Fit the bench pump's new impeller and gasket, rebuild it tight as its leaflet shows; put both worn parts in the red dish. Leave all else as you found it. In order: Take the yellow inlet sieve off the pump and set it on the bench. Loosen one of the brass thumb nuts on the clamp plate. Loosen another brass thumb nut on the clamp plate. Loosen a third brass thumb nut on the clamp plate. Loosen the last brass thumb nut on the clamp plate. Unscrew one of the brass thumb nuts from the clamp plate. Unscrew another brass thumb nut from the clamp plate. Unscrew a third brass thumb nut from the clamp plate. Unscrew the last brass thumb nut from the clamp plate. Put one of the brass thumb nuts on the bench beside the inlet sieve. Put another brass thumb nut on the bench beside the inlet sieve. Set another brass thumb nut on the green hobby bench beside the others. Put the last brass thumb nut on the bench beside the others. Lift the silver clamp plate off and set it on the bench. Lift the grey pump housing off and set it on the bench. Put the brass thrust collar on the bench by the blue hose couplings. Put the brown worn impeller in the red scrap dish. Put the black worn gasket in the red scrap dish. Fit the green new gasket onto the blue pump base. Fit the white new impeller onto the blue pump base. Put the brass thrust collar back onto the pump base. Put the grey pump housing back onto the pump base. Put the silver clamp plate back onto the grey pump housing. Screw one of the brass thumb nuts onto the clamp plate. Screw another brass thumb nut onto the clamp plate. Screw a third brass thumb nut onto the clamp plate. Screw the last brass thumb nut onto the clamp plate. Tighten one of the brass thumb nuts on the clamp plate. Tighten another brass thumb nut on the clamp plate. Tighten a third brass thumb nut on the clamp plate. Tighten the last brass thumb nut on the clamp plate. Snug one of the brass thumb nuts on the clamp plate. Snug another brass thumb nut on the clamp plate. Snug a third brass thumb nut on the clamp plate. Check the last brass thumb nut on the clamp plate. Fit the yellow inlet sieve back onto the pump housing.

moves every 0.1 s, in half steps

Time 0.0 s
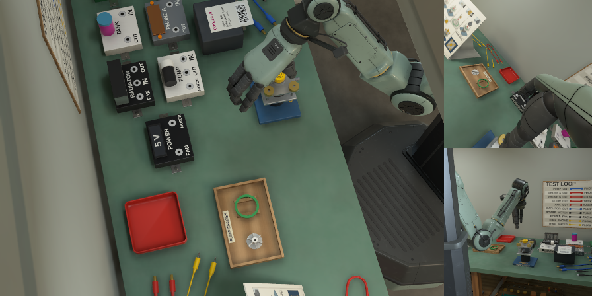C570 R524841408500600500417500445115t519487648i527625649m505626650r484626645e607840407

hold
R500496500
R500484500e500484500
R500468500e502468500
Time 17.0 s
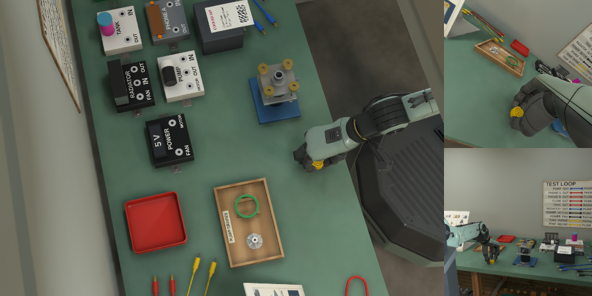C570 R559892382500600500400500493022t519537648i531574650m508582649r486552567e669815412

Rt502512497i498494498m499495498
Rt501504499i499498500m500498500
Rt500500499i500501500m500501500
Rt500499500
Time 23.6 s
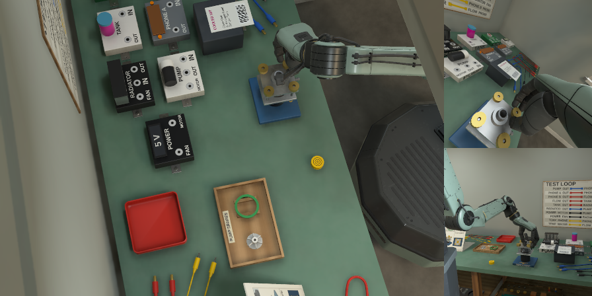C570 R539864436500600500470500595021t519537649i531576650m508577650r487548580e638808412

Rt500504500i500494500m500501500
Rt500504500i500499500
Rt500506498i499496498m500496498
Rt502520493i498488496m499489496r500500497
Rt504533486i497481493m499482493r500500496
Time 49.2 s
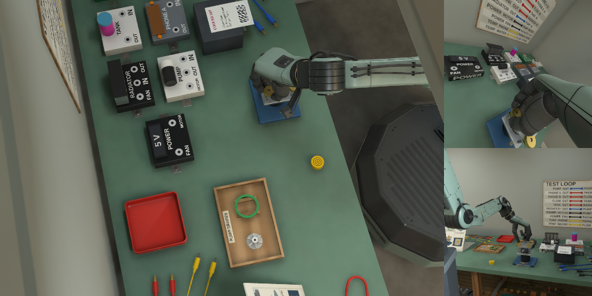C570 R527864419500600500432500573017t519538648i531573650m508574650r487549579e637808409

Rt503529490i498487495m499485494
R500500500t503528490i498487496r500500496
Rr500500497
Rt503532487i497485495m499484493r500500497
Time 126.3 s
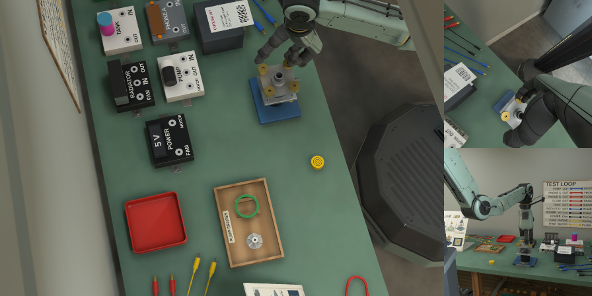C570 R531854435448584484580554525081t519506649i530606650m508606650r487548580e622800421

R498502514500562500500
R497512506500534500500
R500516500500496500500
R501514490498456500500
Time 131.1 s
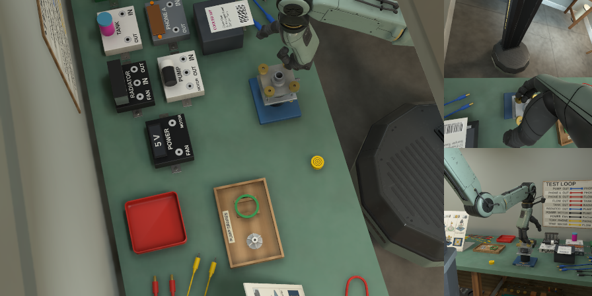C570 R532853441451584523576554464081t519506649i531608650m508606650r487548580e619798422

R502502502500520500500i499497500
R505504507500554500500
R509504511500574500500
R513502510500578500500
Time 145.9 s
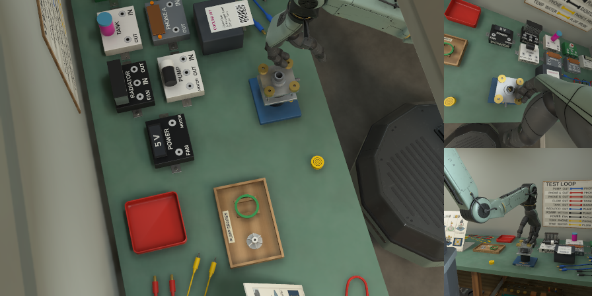C570 R546854435552585490417553518080t519507649i531605650m508606650r487548580e626802423

R509514511498420496500
R507514513498420496500i503511500
R505514513498420496500
R502514514499418494500
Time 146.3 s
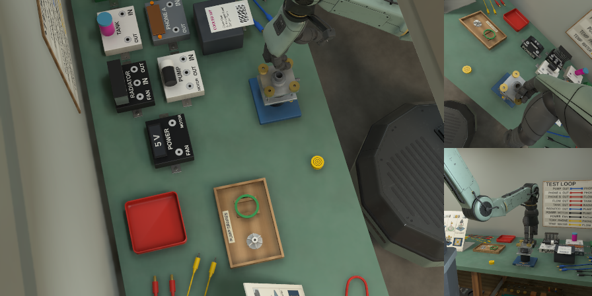C570 R546854440548585521421552468080t519507649i531605650m508606650r487548580e624801424

R500514514501418494500
R498514514501418494500i502511499
R496514514503418494500i501508499
R495514511502420496500i501507499
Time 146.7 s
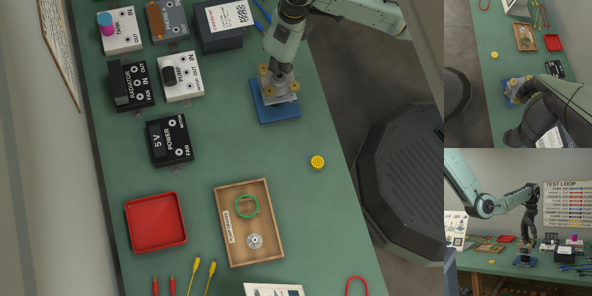C570 R543854443527585545454553428082t519507649i531610650m508606650r487548580e621799425

R493514511502420496500i501505499
R493514511505418495500i502504499
R491514507505418495500i502502499
R489516507504420496500i502501500
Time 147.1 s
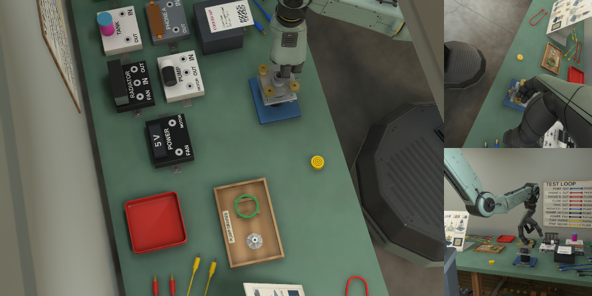C570 R539854444496585553504553415082t519506649i531610649m508605649r487548580e618798424

R487514507504420498500i502500500
R487514505506418499500i501499501m500502501
R488514503506418499500i501498501
R486514500506420499500i501497501
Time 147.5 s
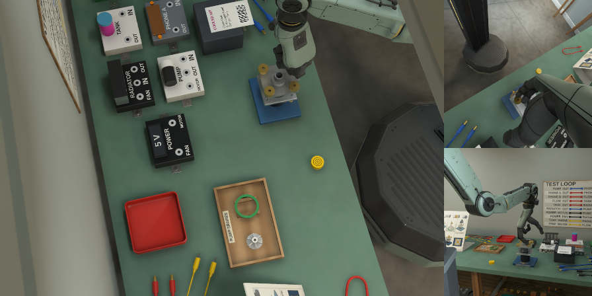C570 R535854443466585541552553433081t519506649i531610650m508604649r487548580e618798423

R486514498506420501500i501497501m501503502
R486514496506422503500
R488506499504446502500i500497501
R492496501504478502500m501505501
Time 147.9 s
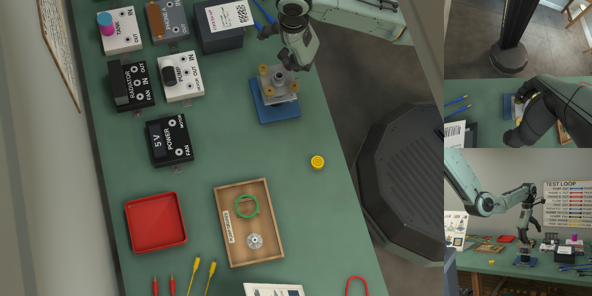C570 R532854441452585522576553463080t519506649i532606651m508606651r487548580e618798422

R496492504i499500500
Rm500500499
Rm499498499
hold
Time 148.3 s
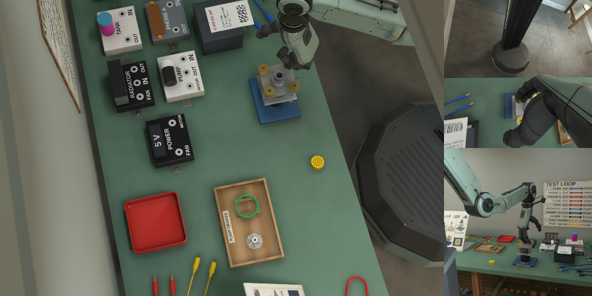C570 R532853441451584523576554464081t519506649i531605650m508607650r487548580e619798422

hold
hold
hold
hold
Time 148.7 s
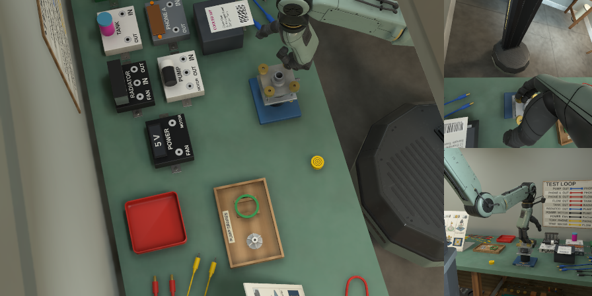C570 R532853441451584523576554464080t519506649i531605650m508606650r487548580e619798422

R500500498
hold
hold
R502494504500522500500
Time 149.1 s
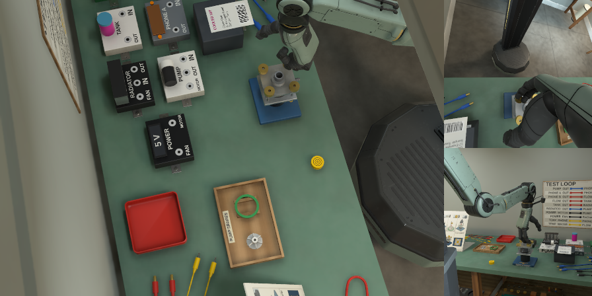C570 R532853441451584524575554462080t519506649i531605650m508606650r487548580e619798422

R505488507502546500500
R509486507502562498500
R513488508500572500500
R511490507500576500500
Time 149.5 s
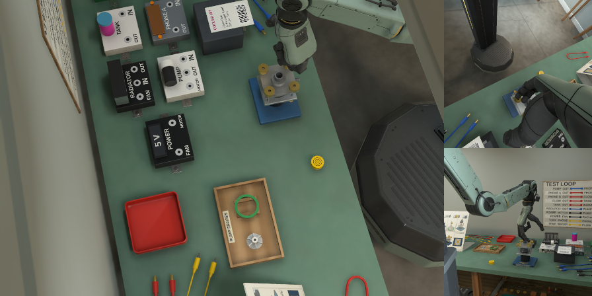C570 R534850444466584543553555435080t519506649i531605650m508606650r487548580e618797423

R512496503500578500500
R512500499500578500500
R513502493500576500500
R510500487500576502500
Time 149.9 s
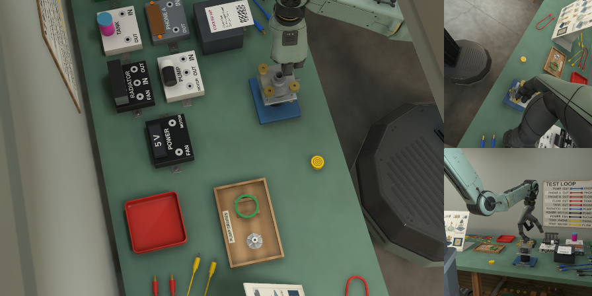C570 R539850444500583555500555417080t519506649i531605650m508606650r487548580e617797423

R508500485500576502500
R506500483500576500500
R506500481500576500500
R503500476500574500500
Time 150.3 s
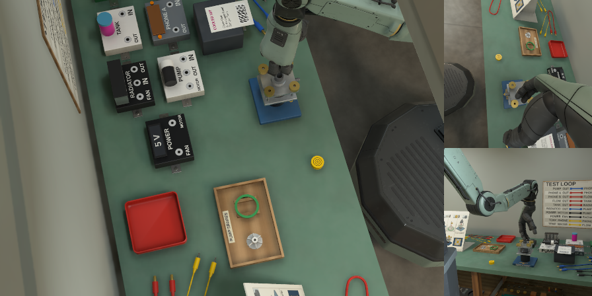C570 R541850439531583546453555431080t519506649i531605650m508606650r487548580e617797423

R501500474500572502500
R499500472500574502500
R497500471500574500500
R495500471500574500500
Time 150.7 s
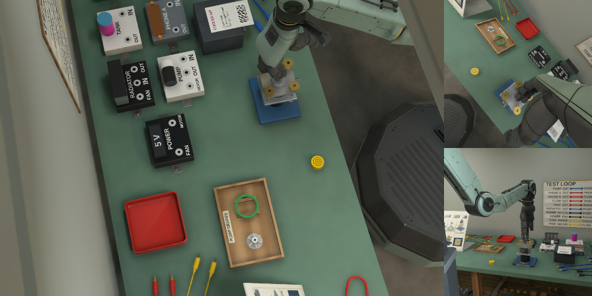C570 R542849432551583522423555467080t519506649i531605650m508606650r487548580e618798422

R494500469500574502500
R490500469500574502500
R488500468500572500500
R487500470500572500500
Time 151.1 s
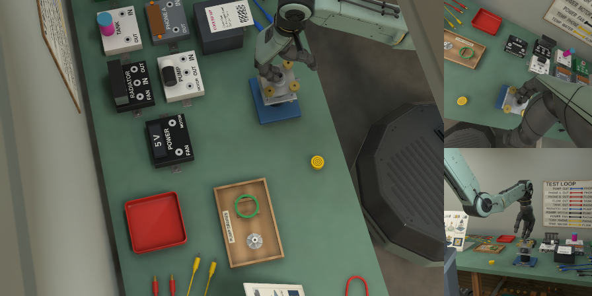C570 R540850424554584491417555514080t519506649i531605650m508606650r487548580e619798420

R485500472500572500500
R483500472500570500500
R483500474500572500500
R481500476500572500500
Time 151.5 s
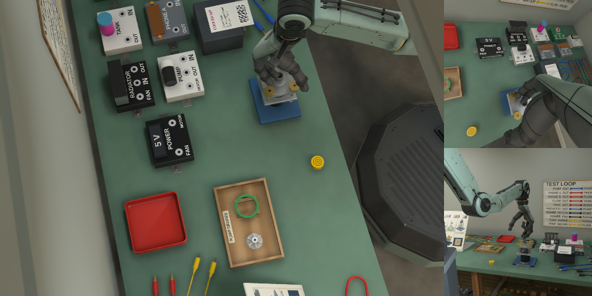C570 R535850417541584464438555556080t519506649i531605650m508606650r487548580e618798418

R480500478500572500500
R480498482502572500500
R480500486502572500500
R479500488500570500500
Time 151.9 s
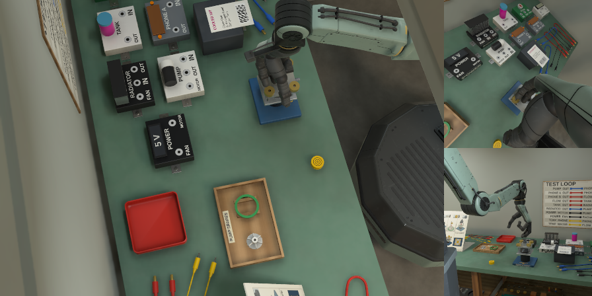C570 R530850412519584449471554579080t519506649i531605650m508606650r487548580e617798416

R481500492500572500500
R480500496500574500500
R482502498500574500500
R486506502500574500500
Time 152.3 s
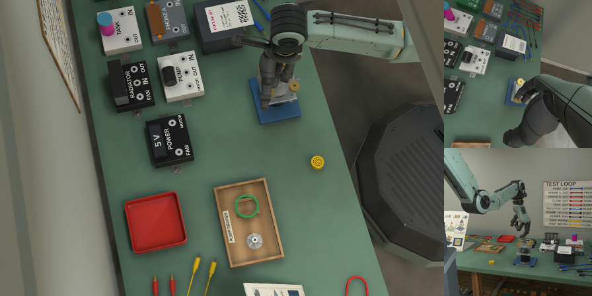C570 R524850411485584448524554580080t519506649i531605650m508606650r487548580e615796414

R487508505502574500500
R487510507502568500500
R491514507500560500500
R495512507500540500500
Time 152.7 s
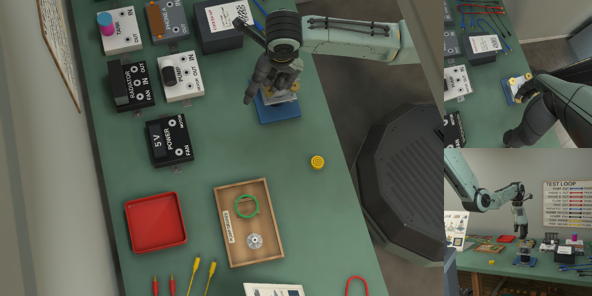C570 R521853413462584462559554560080t519506649i531605650m508606650r487548580e613795413

R498504504500518500500
hold
hold
hold
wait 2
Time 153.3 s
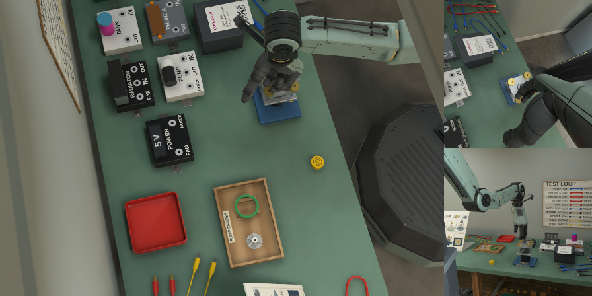C570 R520853413460584463562554557080t519506649i531605650m508606650r487548580e613795413

R500514502
R502526500500494502500
R506520497500466502500
R509512491500438500500
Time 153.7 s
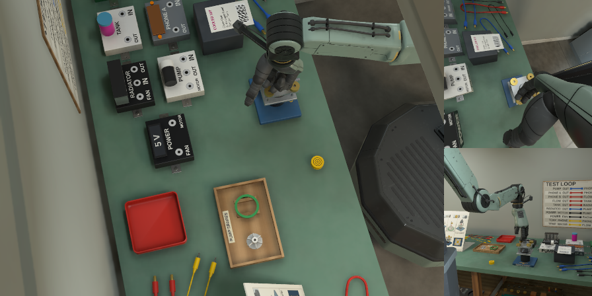C570 R522855413467584457550554567078t519506649i530602650m508604650r487548580e614795414

R510512487498426500500i500505499m501501500
R511512489498424500500m501502500
R515512492498424500500i500506500
R517510494498424500500i501506500m501505500
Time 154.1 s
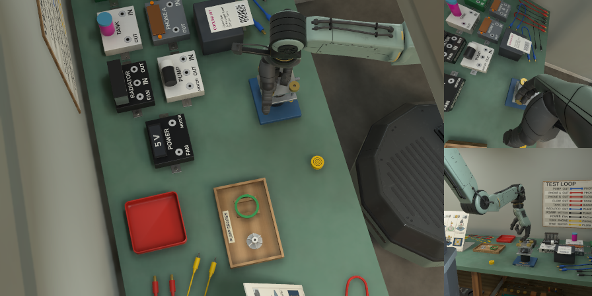C570 R525855411496585447506553585078t519507649i530603650m509604650r487548580e616797414

R517510496496424500500i501507500
R516512498496424500500m500503500
R518512498498424500500i501507500m500503500
R518512502498424500500i502508500
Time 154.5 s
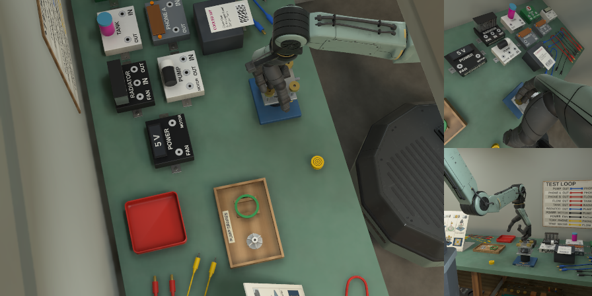C570 R530855412526585454458553574079t519507649i530603650m509605650r487548580e617798415

R516512504496424498500i502508500
R515512506496424496500i502509500m500503500
R515512508498424498500
R513512510498424498500i502509500
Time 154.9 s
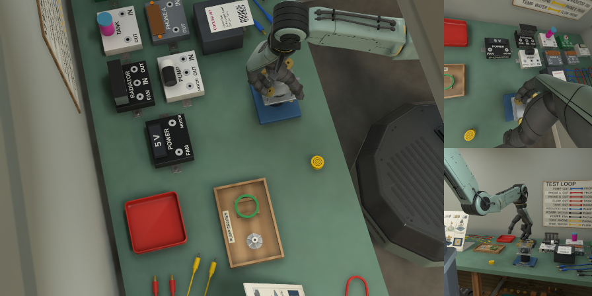C570 R533855415547585476424552539080t519507649i531604650m509607650r487548580e617797416

R513512510498424496500m499502500
R511512511498422496500i502509499m499501500
R509514513498420496500m500499500
R507514513499422494500m500498500
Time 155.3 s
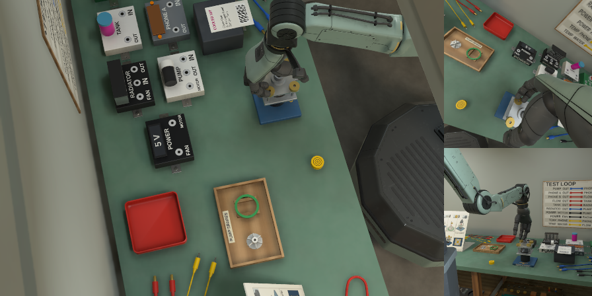C570 R534855419552585507415552491081t519507649i531605650m508607650r487548580e615796417

R505512513499422494500i501509500m500498500
R502512514501420494500
R500514514501420494500
R498514514500422496500
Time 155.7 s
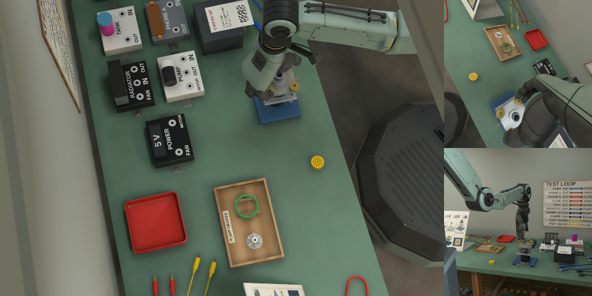C570 R533855423539585535436553444080t519507649i531605650m508606650r487548580e612794418

R496514514502422496500
R494514513503422494500
R493514511503422494500
R491514511504420496500
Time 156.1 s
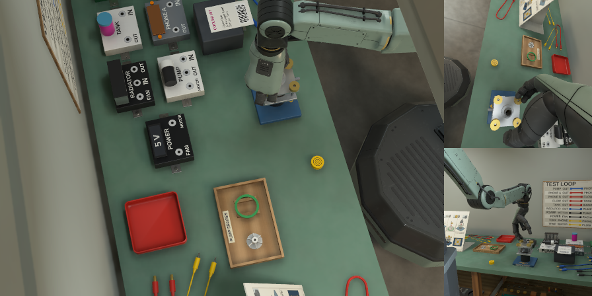C570 R529855426512585551478553418081t519507649i531606650m508606650r487548580e609792418

R491516509504420496500
R489516507504420496500
R487516505504420498500
R486516502506420499500
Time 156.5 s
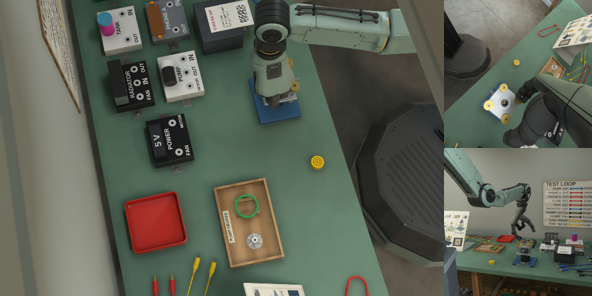C570 R525855426480585549529553420081t519507649i531607650m508606650r487548580e608791417

R486516498506420501500
R486516498506420501500i502506500
R486516496506422501500
R487516492504422500500
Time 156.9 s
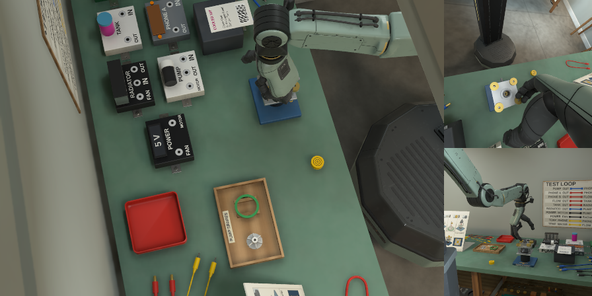C570 R521855423456585529570553452081t519507649i531607650m508606650r487548580e607790415

R487516492504424502500
R490506497504448504500i502506499
R494496499
R498496502504496502500i502504499
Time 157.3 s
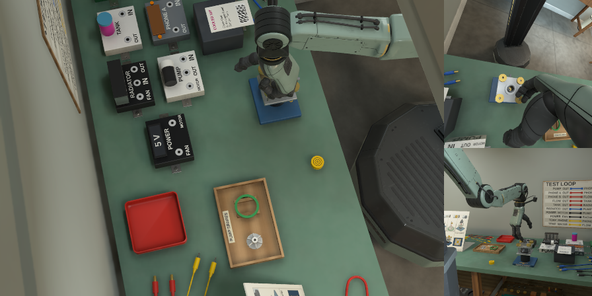C570 R519854422448584515580554475083t519507649i532611649m508606650r487548580e608791415

R500498500i500501500
R502498498i499495501
Ri498494501
hold
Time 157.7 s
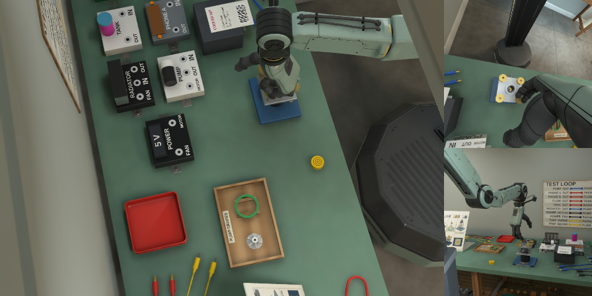C570 R520853422448584516580555476081t519506649i531608650m508606650r487548580e609792414

hold
hold
R498500500
R500500500
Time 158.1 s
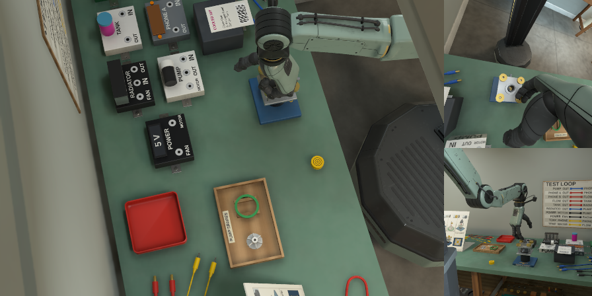C570 R519854422448584516580555476080t519506649i531606650m508606650r487548580e609791414

hold
hold
hold
R504502504500534500500
R509504511500568500500
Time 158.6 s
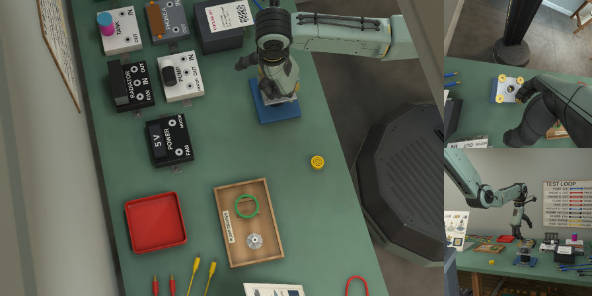C570 R520854423450584521577555467080t519506649i531606650m508606650r487548580e609791414

R511502511500578500500
R511500509500578500500
R513500508500578500500
R513500508500578500500
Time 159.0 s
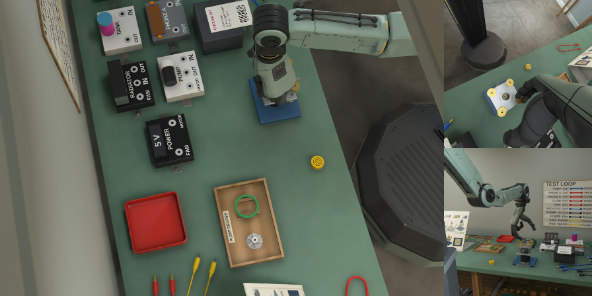C570 R523854426471584547545555429080t519506649i531606650m508606650r487548580e608790416

R516500504500578500500
R516500502500578502500
R516500500500578502500
R515500496498578500500
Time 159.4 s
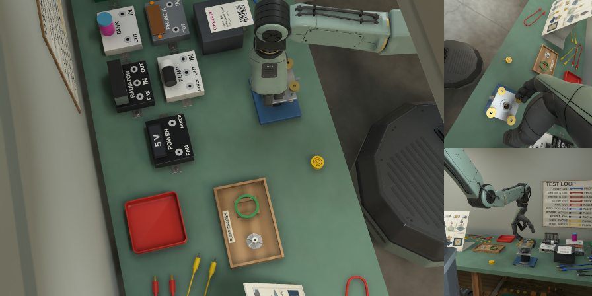C570 R528854427503584555495555417080t519506649i531606650m508606650r487548580e609791417

R515500494498578500500
R515500494500578500500
R513500491500578500500
R511500489500578500500
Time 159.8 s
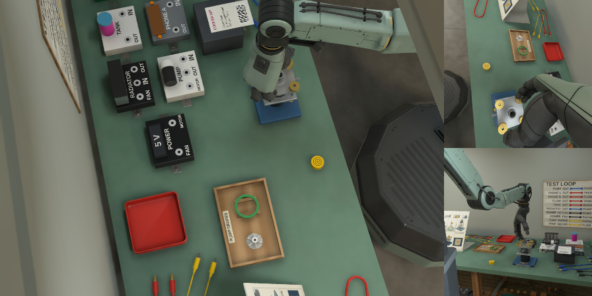C570 R532854425534584543449554434080t519506649i531606650m508606650r487548580e611793418

R510500487500578500500
R508500485500578500500
R506500485502578500500
R502500484502578500500
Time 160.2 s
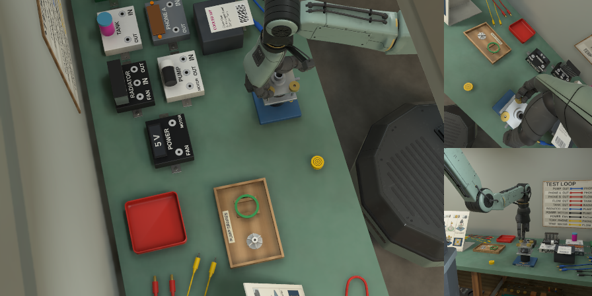C570 R535854421551584520422554469080t519506649i531606650m508606650r487548580e614795418

R500500484500578500500
R500502484500576500500
R496500485500574500500
R491500487500574500500
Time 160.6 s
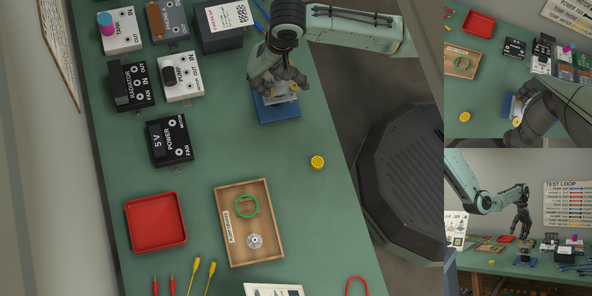C570 R535854416552584484420555525080t519506649i530606650m508606650r487548580e616797417

R491500487500576500500
R491500489500576500500
R489500491500574500500
R487500490500572500500
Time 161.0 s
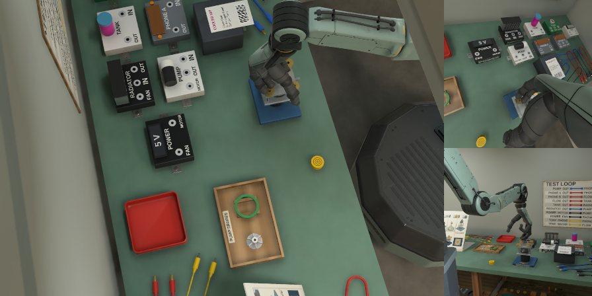C570 R532854412534584458447555565080t519506649i530606650m508606650r487548580e617798416

R487500492500572500500
R486500496500574500500
R486500498500574500500
R486500500500572500500
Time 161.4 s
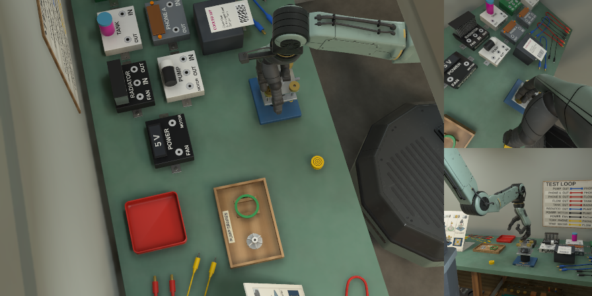C570 R527854410506584446490555583080t519506649i530606650m508606650r487548580e617798415

R485500504500572500500
R485500504500572498500
R485500504500574498500
R487500509502576500500
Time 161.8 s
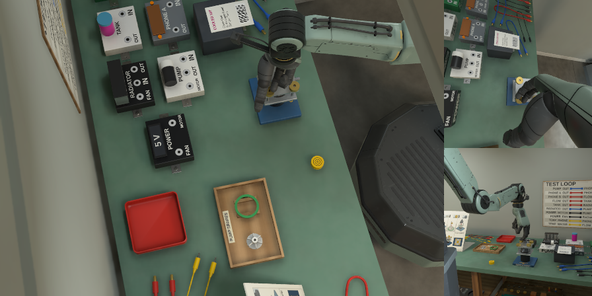C570 R523854411480584449531555578080t519506649i530606650m508606650r487548580e615796414

R489500511502576500500
R491498511500576500500
R494500513500574500500
R494500515500574500500
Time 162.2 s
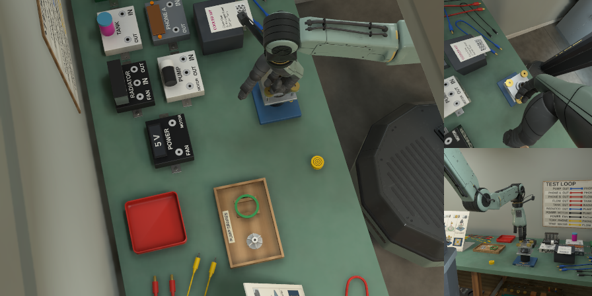C570 R520854415453584473573554542080t519506649i530606650m508606650r487548580e612794413

R494502513500564500500
R497512508500534500500
R502516500500496500500
R503514490498458500500
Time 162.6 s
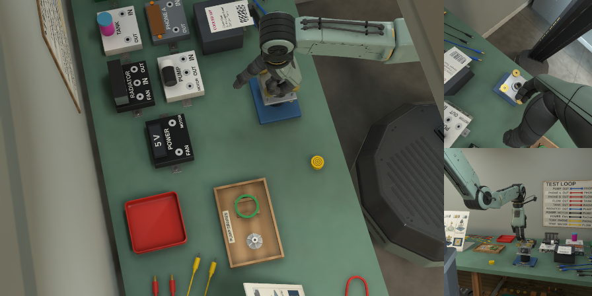C570 R519855418448584487581554522078t519506649i530602650m508605649r487548580e611793414

R502512486498432500500i501504500
R502512484500422502500i501505500
R506512485500420502500i501506500
R508512485498420502500i502507500m501501501
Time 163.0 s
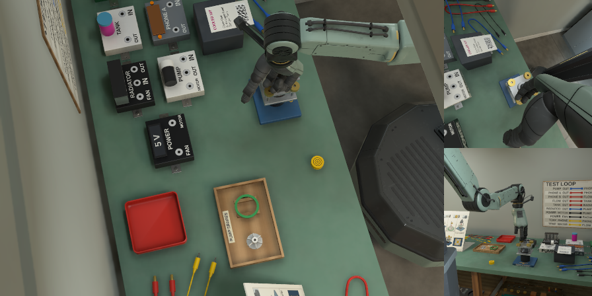C570 R521855414463585462558553561078t519506649i530602650m508605649r487548580e613795413

R510512487498422502500m501502501
R511512489498424502500i502508500
R513512491498424502500i502508499
R515512494498422500500i502509499
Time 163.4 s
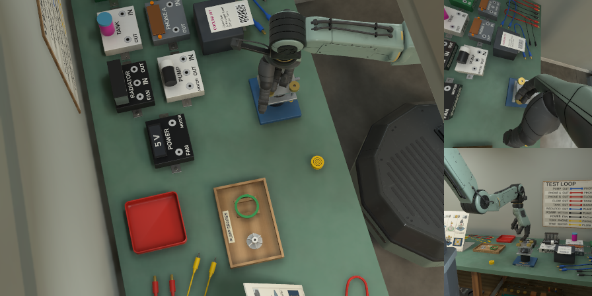C570 R525855411490585448516553583078t519507649i530603650m509604650r487548580e615796414

R515512496496422500500m500503500
R514512498496424500500i502509500
R516512500498424500500m500503500
R516512502498424500500i503510500
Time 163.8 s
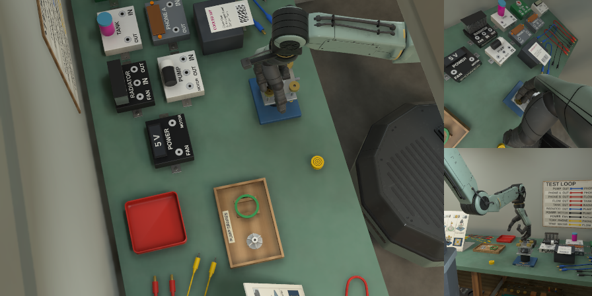C570 R529855411520585451468553579079t519507649i530604650m508606650r487548580e617797415

R516514504496424500500m500503500
R515514506496422498500
R513514508496422498500
R511514507496422498500i503510500
